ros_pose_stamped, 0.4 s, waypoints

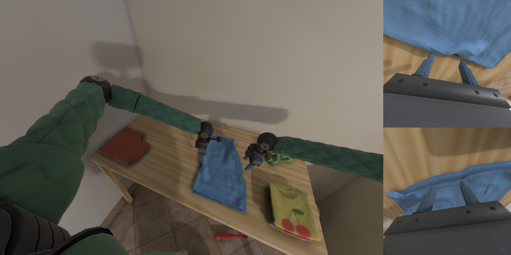R 656 -173 884, 4 20 -98, -100 -8 -5, 60. L 648 83 889, 0 0 -100, -100 -7 0, 61. Base. Camera 147 20 1553, 73 19 -66, 25 -97 0
right_pose: {position: {x: 0.6565, y: -0.1733, z: 0.8840}, orientation: {x: -0.734, y: 0.671, z: 0.055, w: 0.086}}
right_gripper: {position: 0.0604}
left_pose: {position: {x: 0.6484, y: 0.0828, z: 0.8886}, orientation: {x: -0.732, y: 0.682, z: 0.000, w: 0.002}}
left_gripper: {position: 0.0610}
base: {forward: 0.0000, left: 0.0000, turn_left: 0.000}

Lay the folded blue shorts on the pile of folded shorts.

right_pose: {position: {x: 0.6230, y: -0.1735, z: 0.8595}, orientation: {x: -0.666, y: 0.741, z: 0.059, w: 0.067}}
left_pose: {position: {x: 0.6555, y: 0.0915, z: 0.8710}, orientation: {x: -0.668, y: 0.744, z: 0.003, w: 0.000}}
